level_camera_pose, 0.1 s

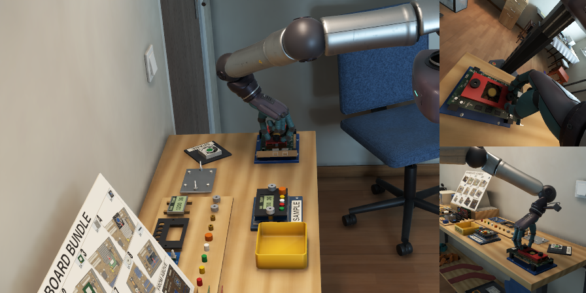R 86 873 1803, 0 100 1, 96 1 -27, 30, tips 15 24 124, 24 69 125, 7 69 125, -10 40 66, -22 39 59. Base. Camera 1756, -4 44 90, 100 8 0
R522718701500600501596501473030t500500500i500500500m500500500r500500500l500500500 B500500500

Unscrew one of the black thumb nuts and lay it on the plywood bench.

R522718701500600500557500418030
